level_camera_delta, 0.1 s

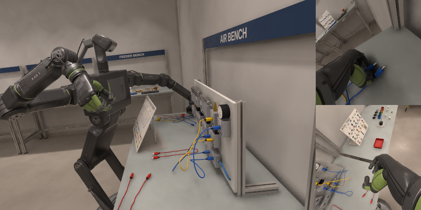R -165 139 597, 63 71 30, 7 34 -94, 14, tips 17 26 106, 17 67 108, 7 43 75, -10 40 66, -21 39 60. L 262 559 1612, 5 100 4, 16 3 -99, 5, tips 17 -29 106, 20 -55 107, 6 -44 73, -9 -40 65, -21 -39 59. Base. Camera 554, -3 25 97, 99 11 0

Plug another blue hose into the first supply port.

R501500500500500500499t500500500i500500500m500500500r500500500l500500500 L499503501501500500495t503477489i503520485m500500497r500500497l501500497 B500500500
